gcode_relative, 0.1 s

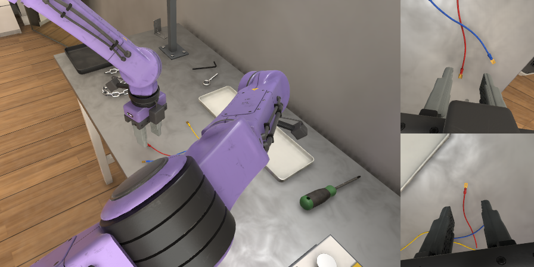R 621 -108 903, -1 0 -100, -54 -84 0, 40. L 487 109 877, 0 0 -100, -95 -32 0, 41. Camera 285 -375 1431, 42 55 -72, 83 -56 5

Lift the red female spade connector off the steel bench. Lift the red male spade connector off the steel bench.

T1 G91 G1 X1.1 Y-0.3 Z-4.3 A0.1 B-0.4 C-4.4 S39.8
